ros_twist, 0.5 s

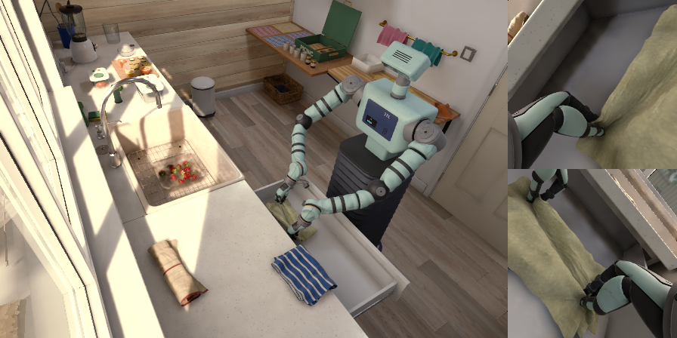R 517 -83 782, -2 0 -100, 100 7 -2, 0, tips 12 29 104, 18 40 105, 2 39 106. L 576 130 779, -25 3 -97, -96 14 25, 0, tips 13 -31 106, 18 -42 106, 4 -42 106. Base. Camera 1273 835 2063, -39 -63 -67, -87 49 6

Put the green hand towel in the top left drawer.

right_twist: {linear: {x: 0.000, y: 0.009, z: -0.006}, angular: {x: 0.00, y: 0.00, z: 0.00}}
right_gripper: {position: 0.005}
right_thumb: {thumb_x: -0.005, thumb_y: -0.049, thumb_z: 0.015}
right_index: {index_x: 0.004, index_y: 0.053, index_z: 0.016}
right_middle: {middle_x: -0.002, middle_y: 0.039, middle_z: 0.009}
left_twist: {linear: {x: 0.000, y: 0.000, z: 0.000}, angular: {x: 0.00, y: 0.00, z: 0.00}}
left_gripper: {position: 0.006}
left_thumb: {thumb_x: -0.005, thumb_y: 0.068, thumb_z: 0.018}
left_index: {index_x: 0.004, index_y: -0.057, index_z: 0.015}
left_middle: {middle_x: -0.002, middle_y: -0.040, middle_z: 0.007}
cmd_vel: {linear: {x: 0.000, y: 0.000}, angular: {z: 0.000}}
